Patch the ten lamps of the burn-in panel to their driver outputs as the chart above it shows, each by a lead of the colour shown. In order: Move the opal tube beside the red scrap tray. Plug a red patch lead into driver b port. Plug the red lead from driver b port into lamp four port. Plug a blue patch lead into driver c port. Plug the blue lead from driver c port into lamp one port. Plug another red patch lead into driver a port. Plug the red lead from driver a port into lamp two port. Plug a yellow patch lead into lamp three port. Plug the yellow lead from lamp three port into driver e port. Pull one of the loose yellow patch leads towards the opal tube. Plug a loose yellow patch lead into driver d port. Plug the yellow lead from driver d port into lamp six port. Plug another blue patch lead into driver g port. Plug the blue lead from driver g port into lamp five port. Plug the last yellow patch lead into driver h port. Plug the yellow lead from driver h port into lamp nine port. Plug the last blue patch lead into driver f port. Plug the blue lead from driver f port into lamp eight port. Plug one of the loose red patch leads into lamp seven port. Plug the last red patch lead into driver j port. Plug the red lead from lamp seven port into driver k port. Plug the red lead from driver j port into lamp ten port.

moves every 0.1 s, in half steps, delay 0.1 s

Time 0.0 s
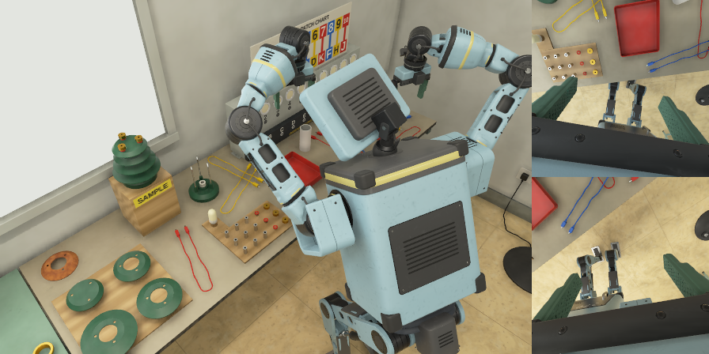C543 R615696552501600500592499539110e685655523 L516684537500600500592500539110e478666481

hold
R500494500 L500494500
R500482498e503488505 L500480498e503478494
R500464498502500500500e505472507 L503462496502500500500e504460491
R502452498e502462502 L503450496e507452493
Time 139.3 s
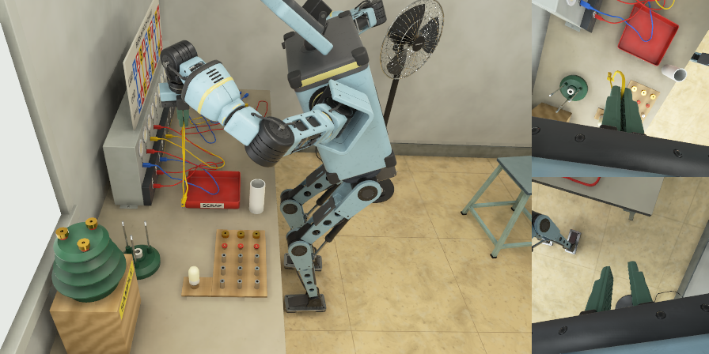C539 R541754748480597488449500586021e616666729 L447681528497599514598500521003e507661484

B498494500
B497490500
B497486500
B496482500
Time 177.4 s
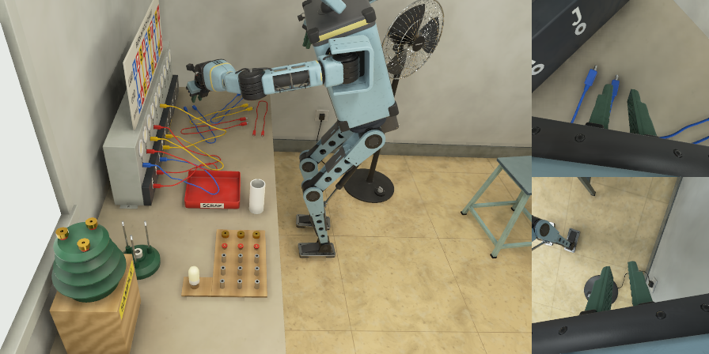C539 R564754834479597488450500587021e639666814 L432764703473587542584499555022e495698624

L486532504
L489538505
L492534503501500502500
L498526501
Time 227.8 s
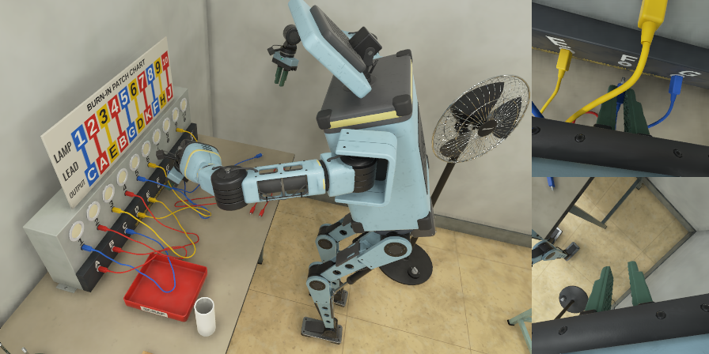C542 R528704632482597484435500576021e614659644 L424742503453587513527500596011e487674432

L483500504
L485500505
L485500505
L485500502
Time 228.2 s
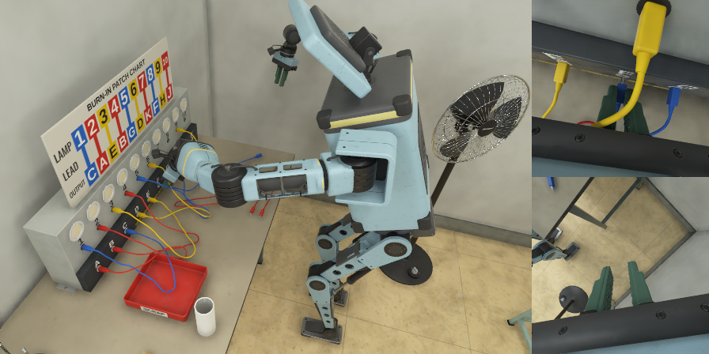C542 R528704632482597484435500576021e614659644 L420742504453587513527500596011e487674436

L486500507501500501500
L483500507
L482500508
L483500507
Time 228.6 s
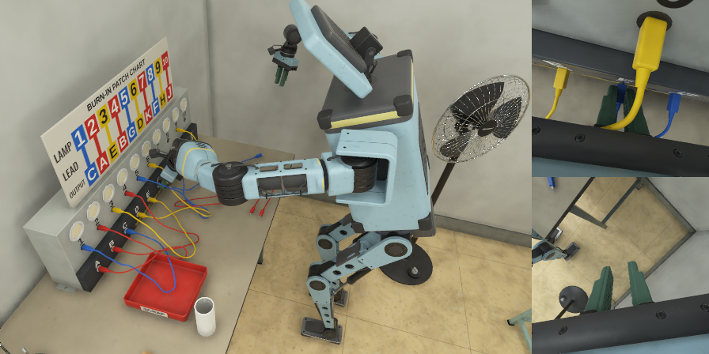C542 R528704632482597484435500576021e614659644 L418743504453588512526500597011e487675438

hold
hold
L499500501
L506500500
hold
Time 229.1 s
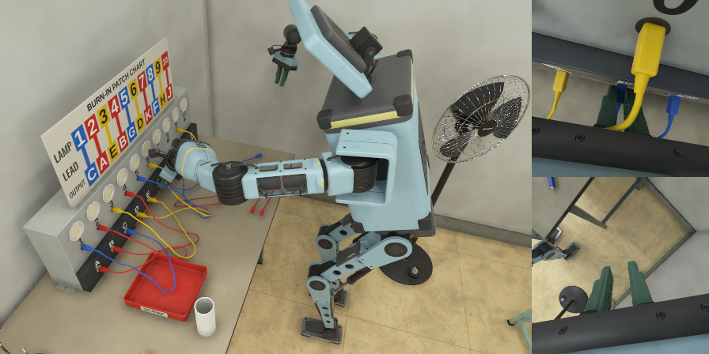C542 R528704632482597484435500576021e614659644 L417743505453587513526500597011e487675438

hold
hold
hold
L500500500500500500500
hold
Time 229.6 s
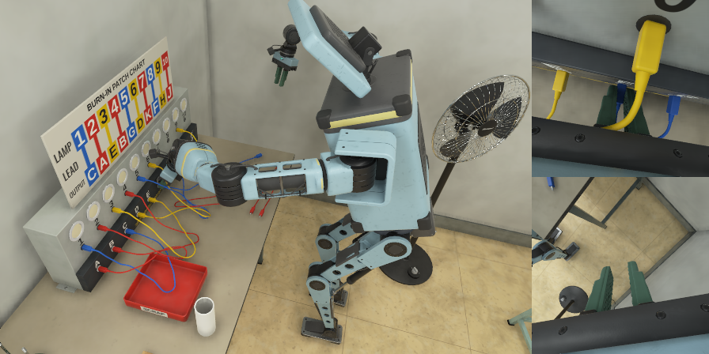C542 R527704632482597484435500576021e614659644 L417743505452587513526500597011e487675437

hold
hold
L501500499500500500515
L501500499500500500511
hold
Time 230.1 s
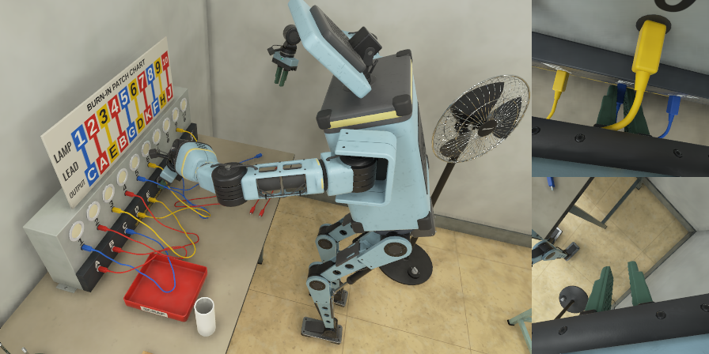C542 R528704632482597484435500576021e614659644 L417743505452587513526500597011e487675437

hold
L500498500
L517486496
L538470491
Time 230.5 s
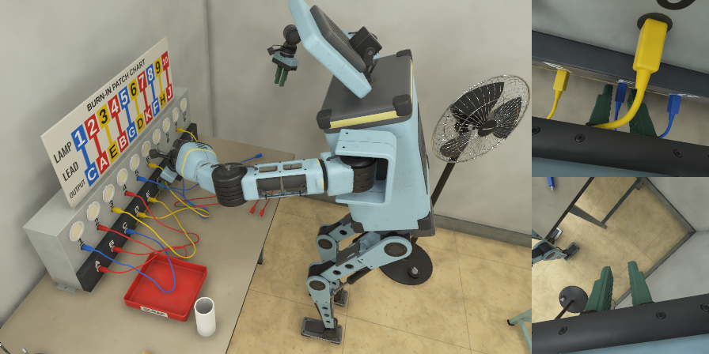C542 R528704632482597484435500576021e614659644 L418743504452587513526500597022e487675437

L557450484501512499500
L570436482500526497500
L577438491499538499500e508460430
L580450506500546500500e509466444
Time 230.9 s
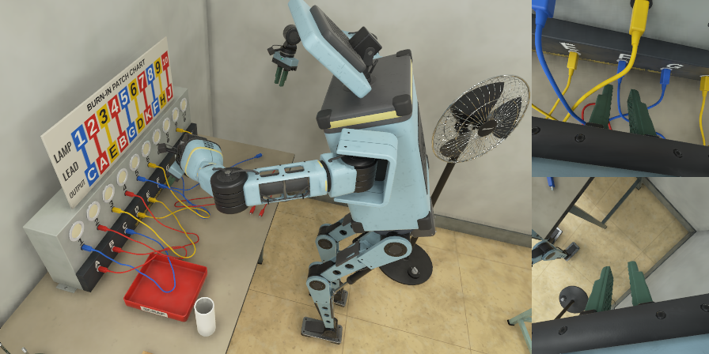C542 R528704632482597484435500576021e614659644 L429732502453587518535500594022e488669425

L578468526501550499500e506480466
L575486542500552497500e502492489
L569498555500554497500e498500509
L565506560501554499500e495504517
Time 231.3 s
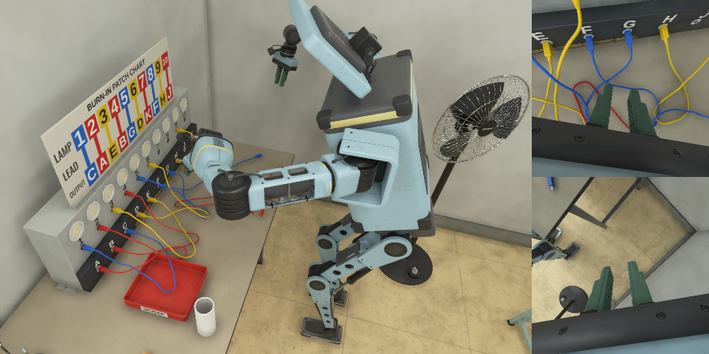C542 R528704632482597484435500576021e614659644 L446725507463587533566500575022e489664417

L560512559501554499500
L557510556500554500500
L556510555501554499500
L556510555501554499500
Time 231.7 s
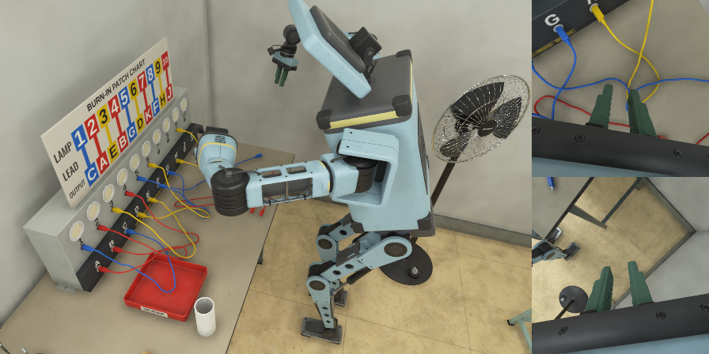C542 R528704632482597484435500576021e614659644 L460726520479587545591500542022e488666421

L557510553503554500500e495510539
L557512553501554501500
L556512552500554500500
L558512552500554500500
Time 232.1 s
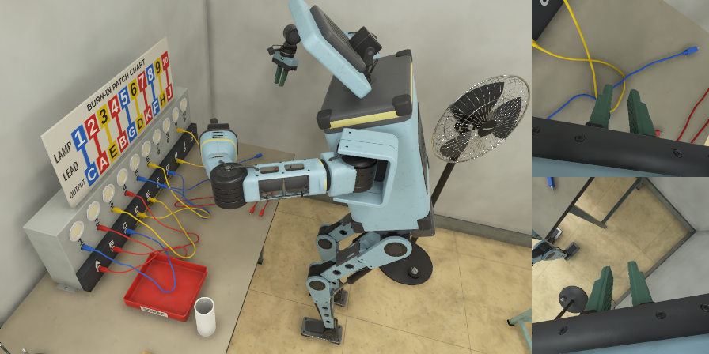C542 R528704632482597484435500576021e614659644 L472729532499586550600500502022e487669430

L558510552501552499500
L558510552501552499500
L560510553500554500500e507514570
L563512556500552500500e511512579
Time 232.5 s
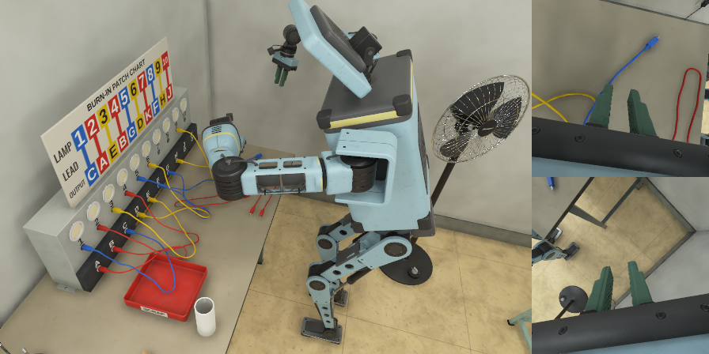C542 R528704632482597484435500576021e614659644 L484731543520586547593499463022e487674443

L564514557500550500500e517516584
L566516558501550501500e524518588
L560518556501544501500e529518585
L551526548500536500500e531518573
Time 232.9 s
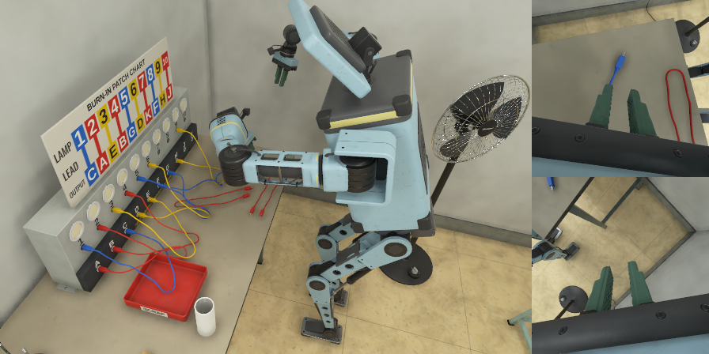C542 R528704632482597484435500576021e614659644 L498734556536586536571500430022e491677462

L536530532500522500500
L519528517500508500500
L506518508
L500506503501500501500
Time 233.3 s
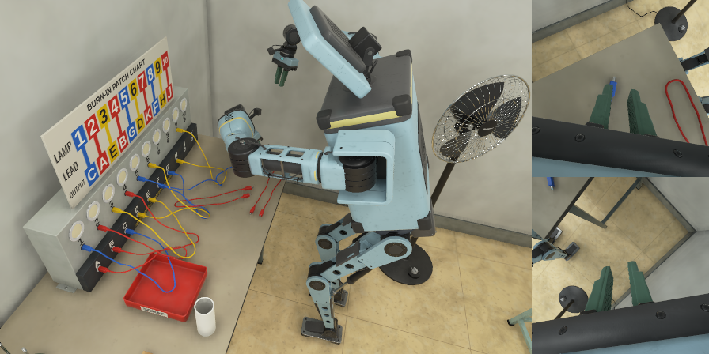C542 R528704632482597484435500576021e614659644 L506740564542586528557499418022e496681474

hold
L499500499500500500500
hold
L500502500
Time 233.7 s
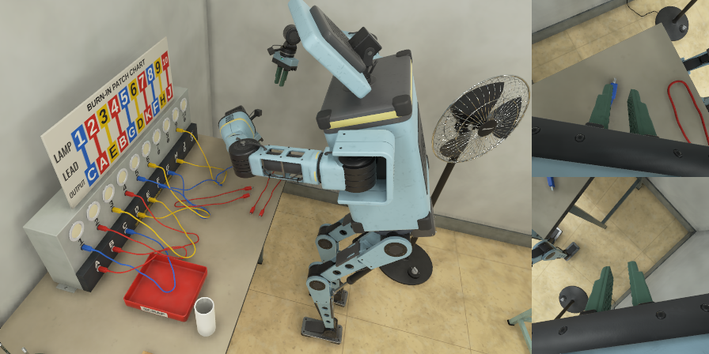C542 R528704632482597484435500576021e614659644 L507741564541586529557500418022e496681474

L499514504
L498532511
L498540511
L499540507
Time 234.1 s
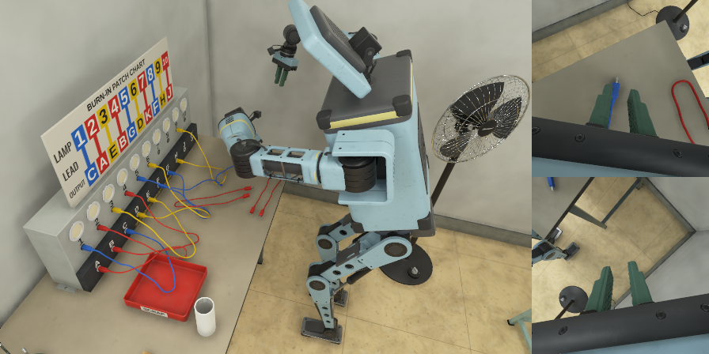C542 R528704632482597484435500576021e614659644 L506743565542586529557500418022e498683476

L500532503
L500520500
L499510499
L500504500
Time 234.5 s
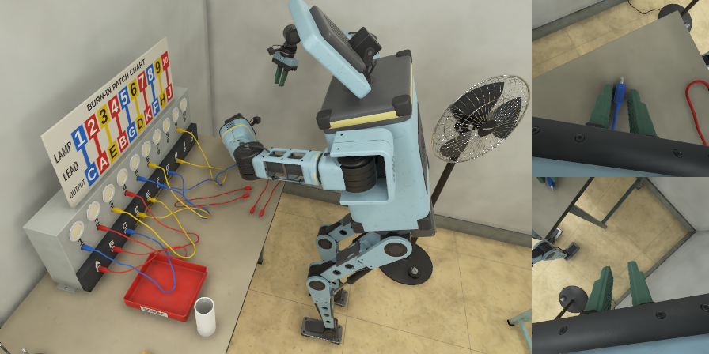C542 R528704632482597484435500576021e614659644 L506752566542586528557500418022e500687478

hold
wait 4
L501500501
hold
hold
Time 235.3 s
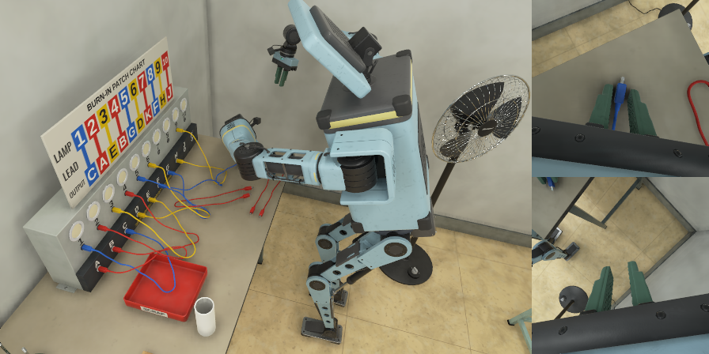C542 R528704632482597484435500576021e614659644 L506752566542586528557500418022e500688478

hold
L500500500500498500478
hold
hold
hold
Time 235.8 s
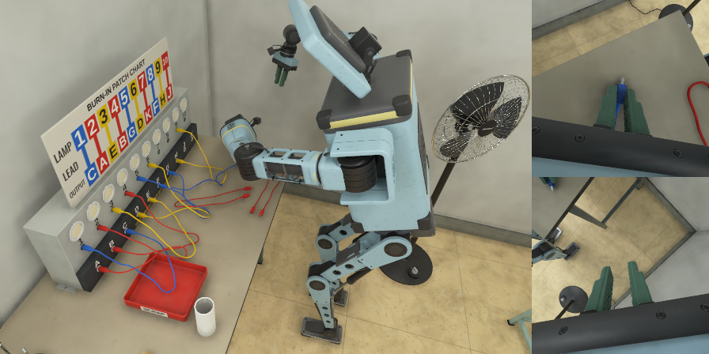C542 R528704632482597484435500576021e614659644 L506752566541586529558500418011e500688478

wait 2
L499478499500496500500e490480494
L494454498500490500500
L480438496500474500500
L468434491500456500500
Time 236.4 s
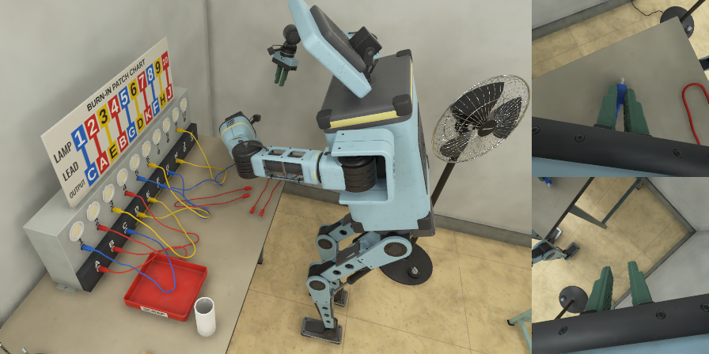C542 R528704632482597484435500576021e614659644 L506747566540587530561500421011e498684476

L454440486500448500500
L446456482500448500500
L444468482500448500500e477464456
L442474481500446500500
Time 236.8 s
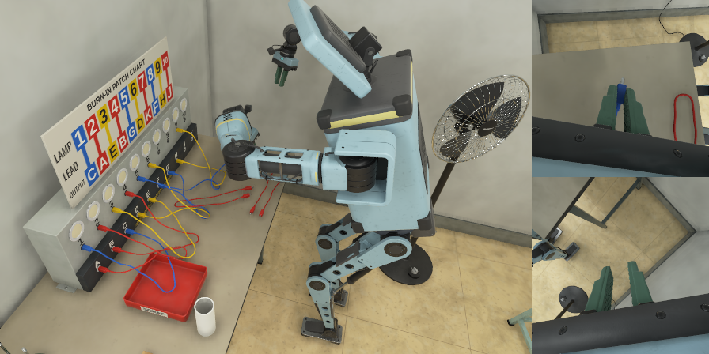C542 R528704632482597484435500576021e614659644 L496734563526586543585500447011e491676465

L441478480500446500500
L441482480500446500500
L442482481500446500500
L443484479499446501500e493468481
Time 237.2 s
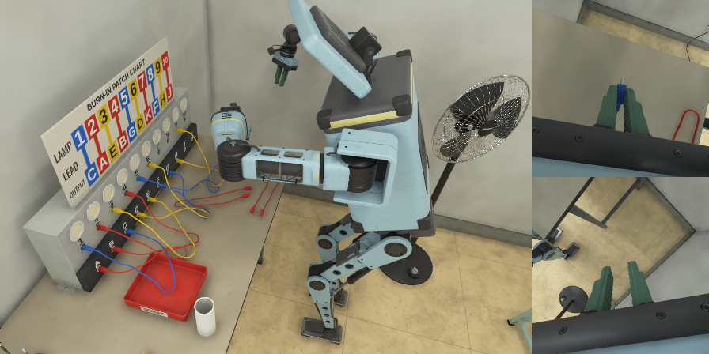C542 R528704632482597484435500576021e614659644 L485730559510586550598500481011e488669456

L445482478499444501500e495466485
L443482477500444500500e496472489
L443484477500446500500
L443484477500446500500
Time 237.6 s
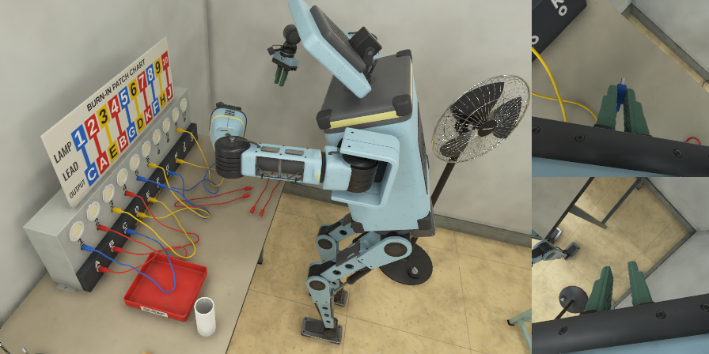C542 R528704632482597484435500576021e614659644 L471725554486586549596500527011e487663452

L443482474500446500500
L440480474499446501500
L440482474499446501500e502482513
L439484475500446500500e504482514
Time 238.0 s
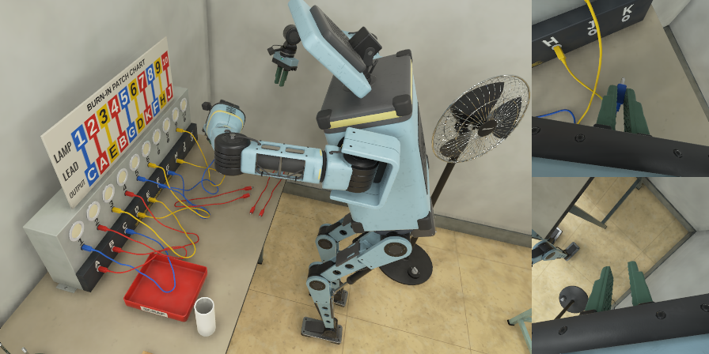C542 R528704632482597484435500576021e614659644 L460722549470586541581500559011e487660452

L432484477500446500500
L429488480500448500500
L433496489499454501500
L439502497499464501500
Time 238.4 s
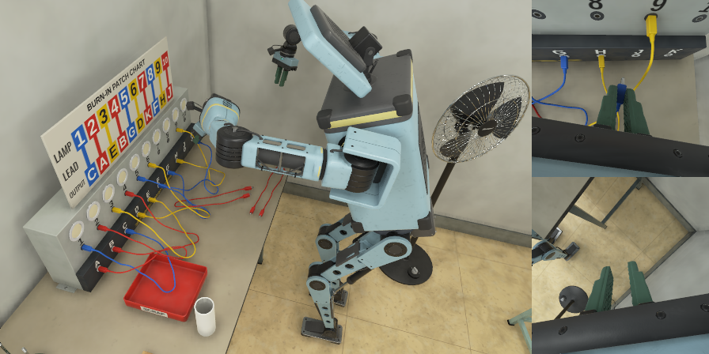C542 R528704632482597484435500576021e614659644 L446718543457587525550500587011e488658457

L452504503501478501500
L465504506
L482504505
L494502500500500500500
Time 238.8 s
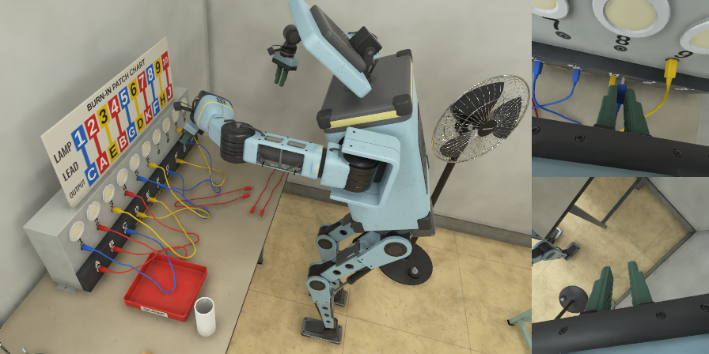C542 R528704632482597484435500576021e614659644 L433719543452586515529500596011e490660465

hold
hold
hold
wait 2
L487500497500498500500
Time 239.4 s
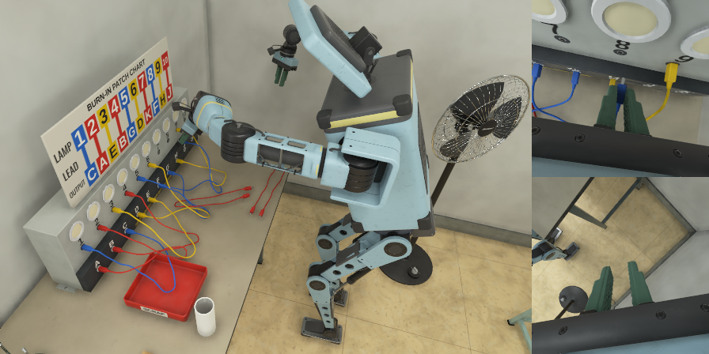C542 R528704632482597484435500576021e614659644 L432719543452586515529500596011e490661466

L476500494500494503500
L473500497
L475500502
L479500503
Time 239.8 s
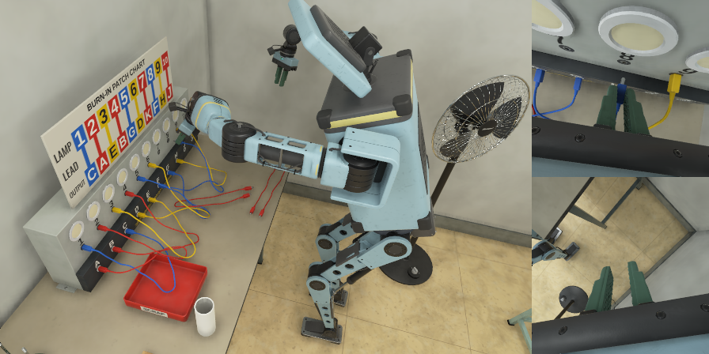C542 R528704632482597484435500576021e614659644 L428719542451586513526500597011e491661467

L483500504
L485500505500498500500
L485500505
L485500505500500500500
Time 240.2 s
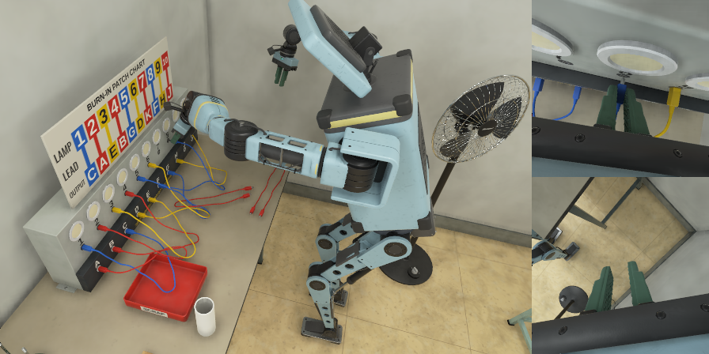C542 R528704632482597484435500576021e614659644 L424719542451586513526500597011e492663471

L486498507
L483498507
L482498508
hold
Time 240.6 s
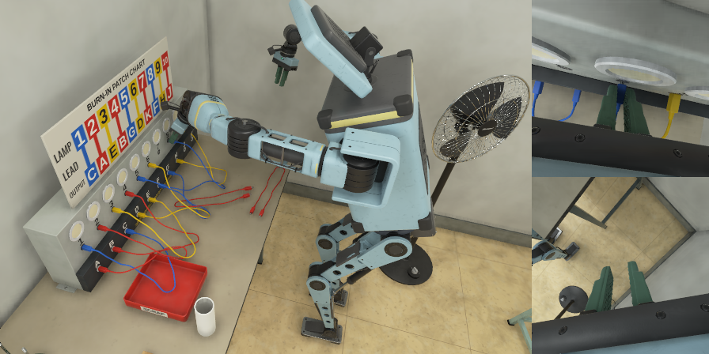C542 R528704632482597484435500576021e614659644 L422719543452587512525501597011e494664475

hold
L496498504
L503498503
L504498501
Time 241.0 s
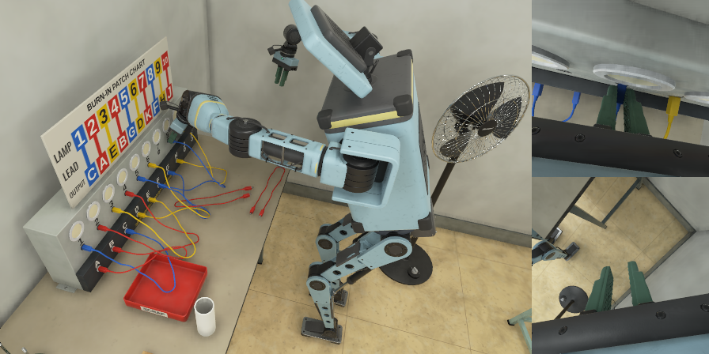C542 R528704632482597484435500576021e614659644 L421719543451587512525501597011e494664476

hold
L503498503
hold
hold
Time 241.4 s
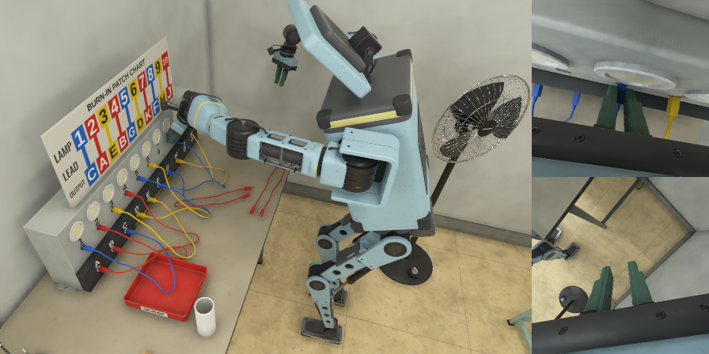C542 R527704632482597484435500576021e614659644 L421720543450586513525500597011e493664474

L503498503500500500514
L503498503500500500511
Le500492497
hold
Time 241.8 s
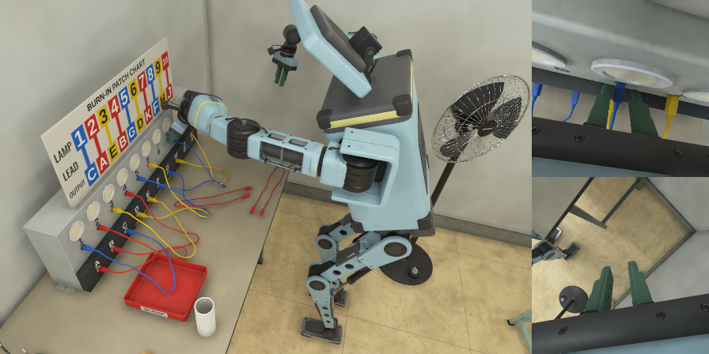C542 R528704632482597484435500576021e614659644 L422719543450586512525501597025e494664474

L503498497
L519484493
L537470488500504500500
L553462483500516500500
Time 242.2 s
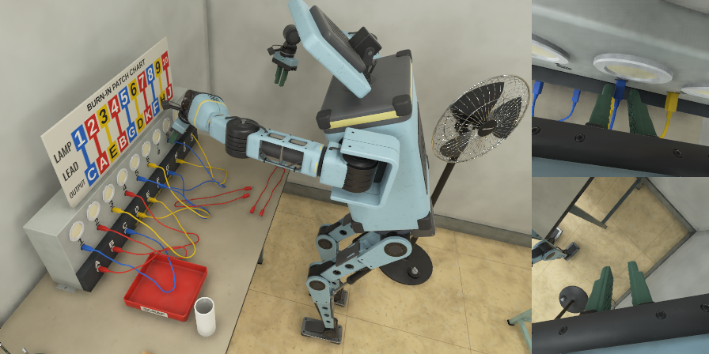C542 R528704632482597484435500576021e614659644 L424718543450586513525500597022e492661472

L562462478501530499500
L564480473500542497500e480474411
L562502472500550497500e485488417
L556516472500554497500e491504417
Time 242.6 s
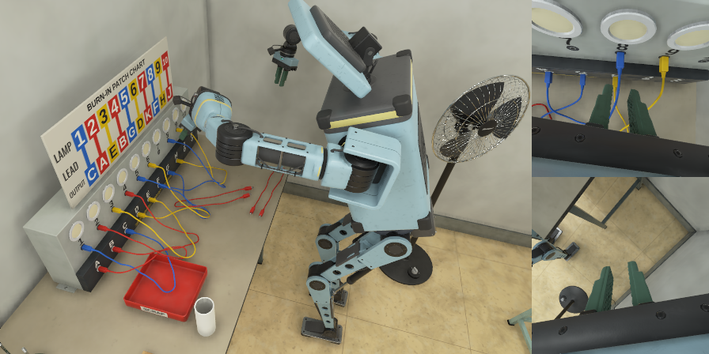C542 R528704632482597484435500576021e614659644 L436711538454586523545500590022e487655454

L554522473501556499500e494514422
L549524474500556500500e497516434
L547522474499556499500e501516442
L545522476500554497500e502518449
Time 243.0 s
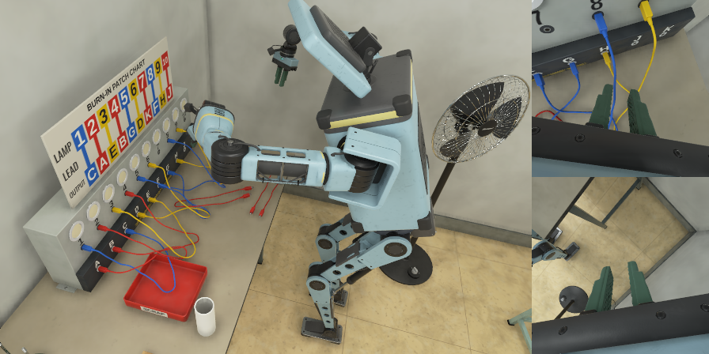C542 R528704632482597484435500576021e614659644 L448715533467586539577500564022e486657438

L545522476501554499500e504520453
L545522476501556499500
L545520473500556500500
L545522473499554499500
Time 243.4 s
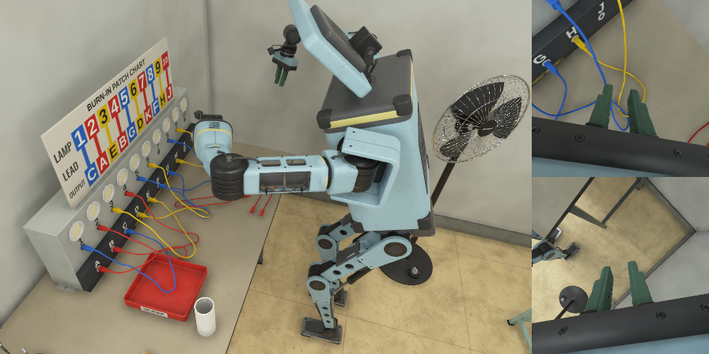C542 R528704632482597484435500576021e614658644 L458719527486586549596500527022e487661427

L545520473499554499500
L545522473500556500500
L545522470501556499500e505518483
L546522469501556499500
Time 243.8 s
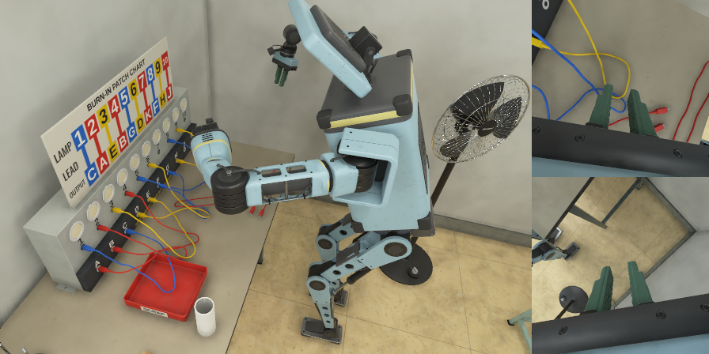C542 R528704632482597484435500576021e614658644 L469724521507586550599500486022e488666422

L546520469500556500500
L548522467500554500500
L546524466500554500500
L550528461500554500500e503514497
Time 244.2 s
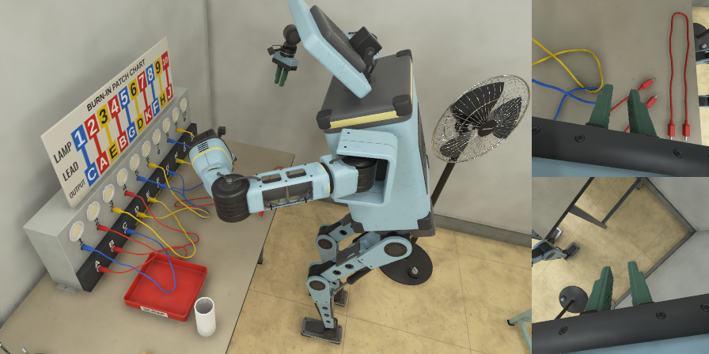C542 R528704632482597484435500576021e614659644 L478728515525586544587500451022e489671419

L550530461500554500500e501510499
L547534464500548500500
L539534471500538500500
L526532480500524500500
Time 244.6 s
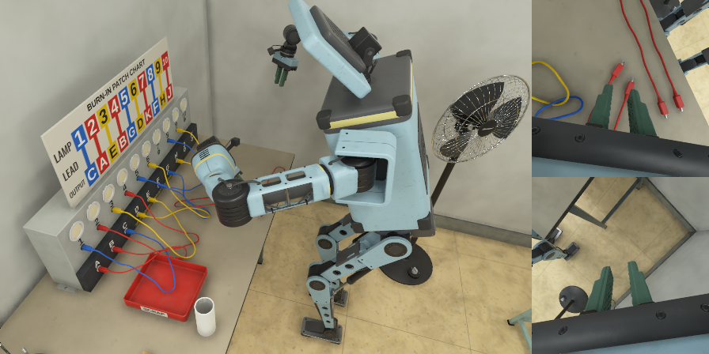C542 R528704632482597484435500576021e614659644 L490736507541586530557501418022e490674419

L513530488499510499500
L507520495
L501508499500500500500
hold
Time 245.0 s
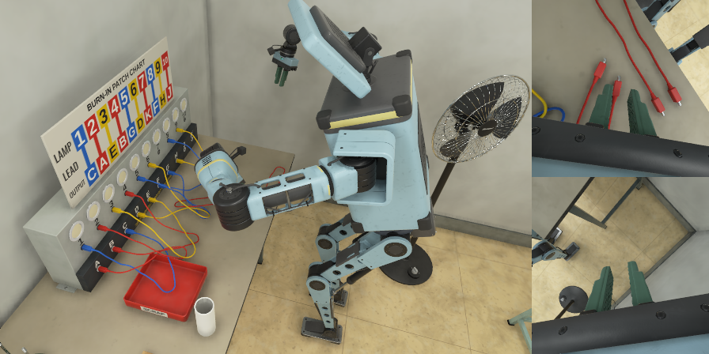C542 R528704632482597484435500576021e614659644 L494742503544586524548500412022e490677419

L500500500
L501500501
L504514504499502501500
L507530507
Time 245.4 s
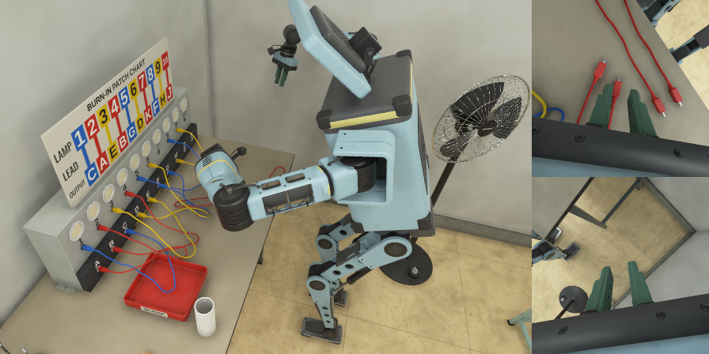C542 R528704632482597484435500576021e614659644 L494742504544586525548500412022e490677418

L506538508
L503538505
L501530501e501508508
L500518500
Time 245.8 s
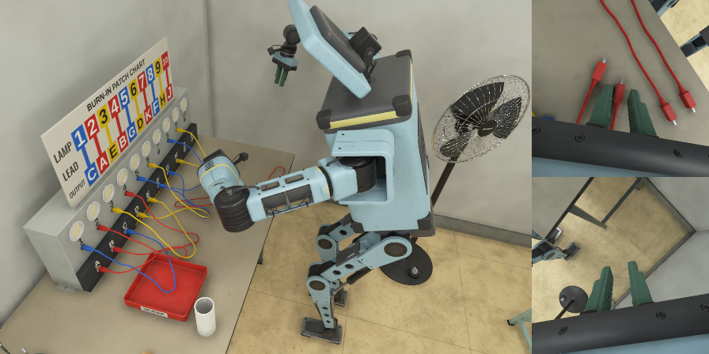C542 R528704632482597484435500576021e614659644 L495751505544587523547500412022e491681421

L500508500
hold
hold
L499500499500500500478
hold
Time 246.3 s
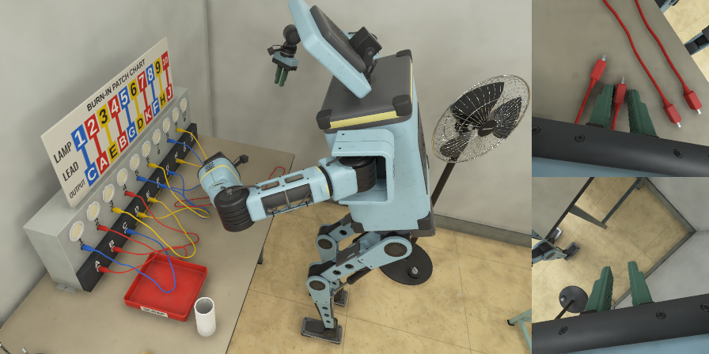C542 R528704632482597484435500576021e614659644 L495752505544587524547500412022e491682422

hold
hold
hold
hold
L499476501500496500500
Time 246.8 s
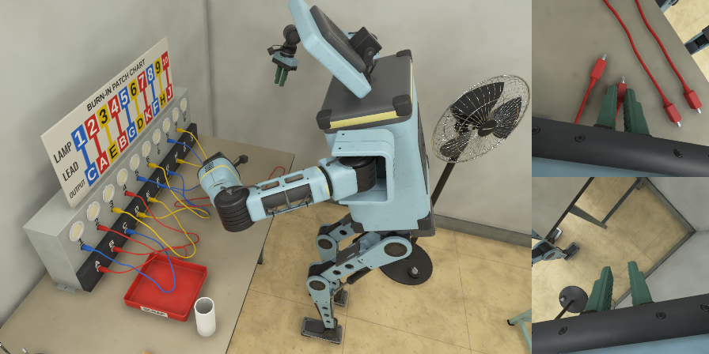C542 R528704632482597484435500576021e614659644 L495752505544587524547500412011e491682422

L495452503500488500500
L482440511499470501500
L473438516500454500500
L460444518500446500500e501466474
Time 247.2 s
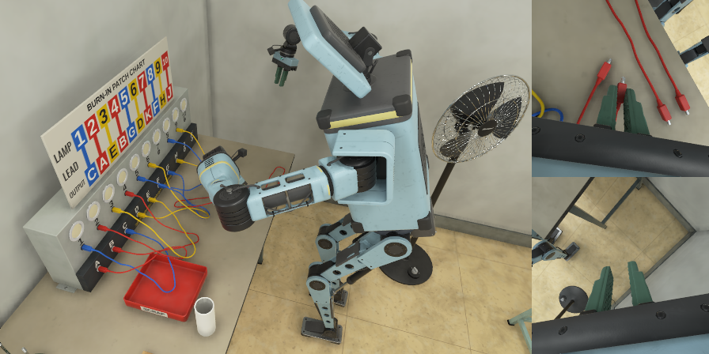C542 R528704632482597484435500576021e614659644 L493744506541587528557500418011e491678419

L454456518500444500500e500470482
L450466520500444500500e501476487
L447472520500444500500
L447476520500444500500
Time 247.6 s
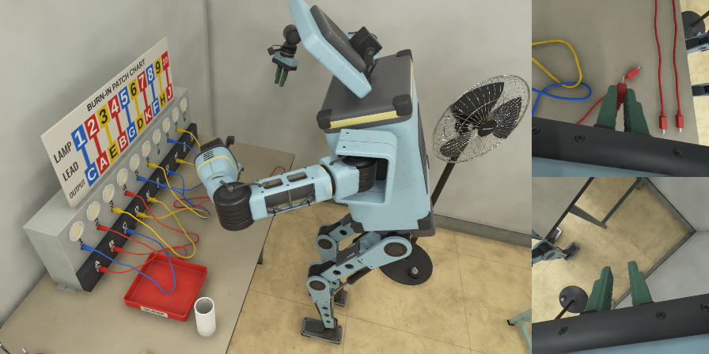C542 R528704632482597484435500576021e614659644 L484733510526587543586500449011e491672414

L449480519500442500500
L447482517499442501500
L447482517499444501500
L447482517500444503500e492476515
